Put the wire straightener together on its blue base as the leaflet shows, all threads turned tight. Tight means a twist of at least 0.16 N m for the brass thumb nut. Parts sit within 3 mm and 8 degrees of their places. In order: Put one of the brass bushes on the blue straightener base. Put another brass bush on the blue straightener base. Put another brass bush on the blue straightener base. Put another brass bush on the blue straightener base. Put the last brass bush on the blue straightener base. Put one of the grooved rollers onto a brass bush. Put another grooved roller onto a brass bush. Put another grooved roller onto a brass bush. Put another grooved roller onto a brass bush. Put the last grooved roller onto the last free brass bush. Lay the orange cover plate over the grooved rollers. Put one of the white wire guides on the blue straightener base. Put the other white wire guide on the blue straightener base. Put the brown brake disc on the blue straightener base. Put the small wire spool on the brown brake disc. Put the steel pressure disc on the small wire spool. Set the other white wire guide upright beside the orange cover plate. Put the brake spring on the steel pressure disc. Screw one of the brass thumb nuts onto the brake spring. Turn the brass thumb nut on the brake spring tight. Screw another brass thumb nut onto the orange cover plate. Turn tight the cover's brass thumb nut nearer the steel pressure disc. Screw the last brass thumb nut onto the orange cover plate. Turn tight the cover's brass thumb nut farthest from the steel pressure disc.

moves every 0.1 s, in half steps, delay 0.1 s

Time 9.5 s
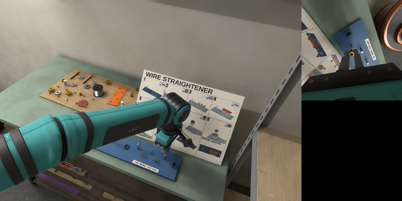C542 R526672370499600500439500420015

hold
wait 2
R499500498
R499502498
R499506498
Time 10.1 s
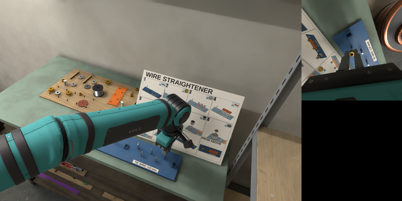C542 R527673370500600500439500421015

R499508498
R499510498
R499512498
R499512498
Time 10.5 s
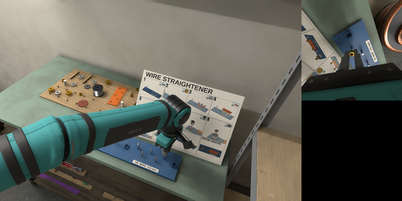C542 R527675370500600500439500421015

R499512498
R499512498
R499512498
R499512498
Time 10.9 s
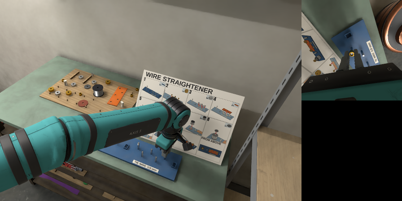C542 R527677370500600500439500421015

R499512498
R499512498
R499512498
R499512498
